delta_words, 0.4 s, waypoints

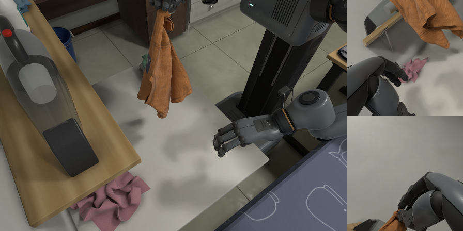R -15 279 471, -48 50 -72, -28 -87 -41, 0, tips 18 42 122, 24 57 124, 6 56 124, -13 51 120. L 162 597 325, -32 94 -4, 93 33 18, 70, tips 17 -4 124, 28 -90 125, 6 -90 125, -17 -91 121. Base. Camera 1496, 0 82 57, 100 0 0

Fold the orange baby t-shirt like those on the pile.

R right 0t501510496i499492497m500497498r500500500 L close 1i500500500m500500500r500500500 B500500500
